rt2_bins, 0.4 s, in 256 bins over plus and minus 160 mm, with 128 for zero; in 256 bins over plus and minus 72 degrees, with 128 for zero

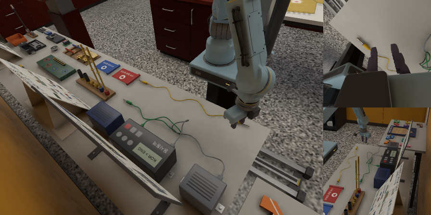R 407 275 848, 0 0 -100, 94 -33 0, 29. Base. Camera 868 370 1402, -46 -50 -74, -65 76 -11

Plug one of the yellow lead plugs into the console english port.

0 78 113 106 128 128 165 153 128 128 128
